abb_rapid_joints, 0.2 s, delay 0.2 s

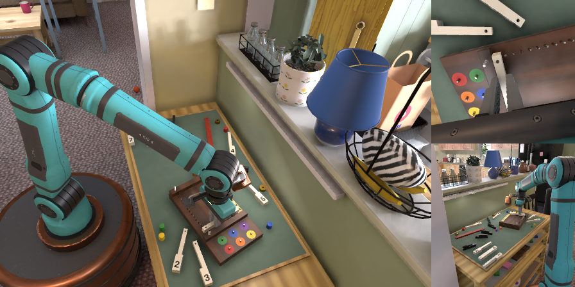R joints 1 6 108 0 67 -55, 688 -12 72, 0 -1 -100, -81 59 0, 11. Camera 805 -502 863, -19 70 -68, 95 31 5
MoveAbsJ [1.0,5.5,107.5,-0.4,66.9,-54.9], vmax, fine, tool0;
g_MoveTo 11.2;

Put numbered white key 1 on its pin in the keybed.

MoveAbsJ [1.0,5.9,108.1,-0.2,65.9,-55.0], vmax, fine, tool0;
g_MoveTo 8.3;
